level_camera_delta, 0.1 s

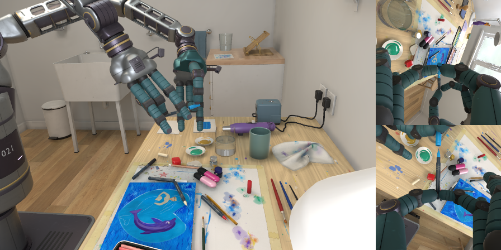R -104 331 878, 43 90 -4, 45 -25 -86, 2, tips 0 -17 208, 37 123 233, 0 13 211, -37 124 233. L 16 320 946, 9 56 -82, 19 -82 -54, 3, tips 0 19 209, 37 -135 229, 0 -12 211, -37 -125 232. Camera 514, -2 38 92, 100 4 0

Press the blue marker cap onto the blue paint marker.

R500500500500500500499t500505497i500500500m500491495r500499500 L492500496500500500497t500488492i500493495m500519489r500500500
